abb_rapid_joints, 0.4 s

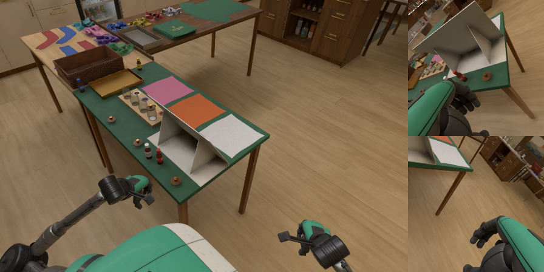R joints 11 76 9 141 62 -83 47, 410 -269 992, 1 0 -100, 100 0 1, 36, tips 15 21 124, 23 72 126, 6 72 125, -10 40 66, -22 40 59. L joints 15 62 8 142 56 -95 41, 403 271 992, 0 1 -100, -100 0 0, 41, tips 15 -19 124, 21 -75 125, 4 -75 125, -12 -76 122, -27 -78 110. Torso joints 232. Base. Camera -26 -71 1792, 69 20 -69, 30 -95 2
T_ROB_R: MoveAbsJ [10.8,75.8,8.6,140.9,61.9,-82.9,47.4], vmax, fine, tool0;
T_ROB_R: g_MoveTo 35.7;
T_ROB_R: Set_thumb [15.1,21.2,124.5];
T_ROB_R: Set_index [23.4,71.7,125.6];
T_ROB_R: Set_middle [6.2,72.0,124.9];
T_ROB_R: Set_ring [-9.7,40.2,65.9];
T_ROB_R: Set_little [-21.5,39.6,59.2];
T_ROB_L: MoveAbsJ [14.8,62.2,8.2,142.1,55.8,-94.9,40.8], vmax, fine, tool0;
T_ROB_L: g_MoveTo 41.4;
T_ROB_L: Set_thumb [14.8,-18.7,124.5];
T_ROB_L: Set_index [20.9,-74.9,125.4];
T_ROB_L: Set_middle [4.2,-75.3,125.1];
T_ROB_L: Set_ring [-12.3,-75.8,121.7];
T_ROB_L: Set_little [-27.4,-77.7,109.5];
Set_torso [232.5];
Set_base [0.0,0.0,0.0];

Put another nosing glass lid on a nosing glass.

T_ROB_R: MoveAbsJ [10.8,75.9,8.5,140.7,61.9,-82.9,47.3], vmax, fine, tool0;
T_ROB_R: g_MoveTo 36.0;
T_ROB_R: Set_thumb [15.2,21.3,124.5];
T_ROB_R: Set_index [23.4,71.9,125.6];
T_ROB_R: Set_ring [-9.8,40.2,65.2];
T_ROB_R: Set_little [-21.5,39.6,59.1];
T_ROB_L: MoveAbsJ [15.1,62.3,7.8,142.0,55.7,-94.8,40.9], vmax, fine, tool0;
T_ROB_L: g_MoveTo 41.6;
T_ROB_L: Set_thumb [15.5,-18.1,124.2];
T_ROB_L: Set_index [20.9,-74.2,125.5];
T_ROB_L: Set_middle [4.1,-75.2,125.1];
T_ROB_L: Set_ring [-12.4,-76.0,121.6];
T_ROB_L: Set_little [-27.4,-77.6,109.5];
Set_base [7.6,66.6,-13.3];
